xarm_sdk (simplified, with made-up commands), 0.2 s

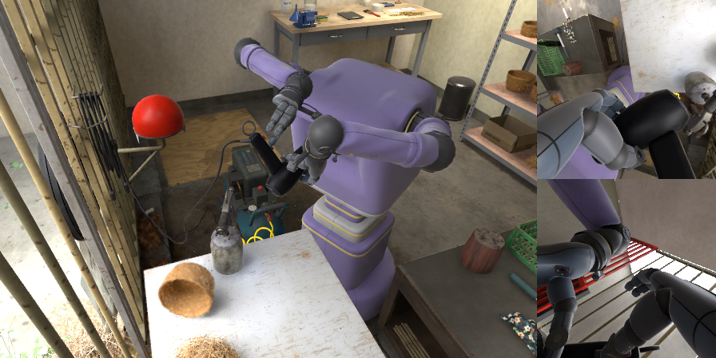R 620 89 496, 81 11 -57, 46 48 75, 83, tips 16 -11 104, 26 92 107, 7 92 107. L 567 110 391, -8 -89 -45, 47 -43 77, 49, tips 17 -8 106, 26 -73 107, 7 -73 107. Camera 1132 566 923, -56 -54 -62, -70 72 0
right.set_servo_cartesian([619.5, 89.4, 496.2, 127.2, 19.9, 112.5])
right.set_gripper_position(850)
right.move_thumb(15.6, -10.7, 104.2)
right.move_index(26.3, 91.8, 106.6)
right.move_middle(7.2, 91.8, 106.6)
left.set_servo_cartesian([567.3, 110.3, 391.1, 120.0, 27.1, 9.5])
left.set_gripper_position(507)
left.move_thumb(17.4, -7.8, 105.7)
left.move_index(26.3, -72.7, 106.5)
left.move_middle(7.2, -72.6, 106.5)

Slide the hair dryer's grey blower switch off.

right.set_servo_cartesian([618.2, 93.1, 489.8, 127.1, 19.8, 112.4])
right.move_thumb(17.6, -11.7, 104.2)
right.move_index(26.3, 91.7, 106.6)
right.move_middle(7.2, 91.7, 106.6)
left.set_servo_cartesian([567.1, 110.1, 392.7, 119.7, 26.7, 9.3])
left.set_gripper_position(355)
left.move_thumb(18.2, -36.4, 99.7)
left.move_index(26.3, -50.5, 101.4)
left.move_middle(7.2, -59.6, 104.5)
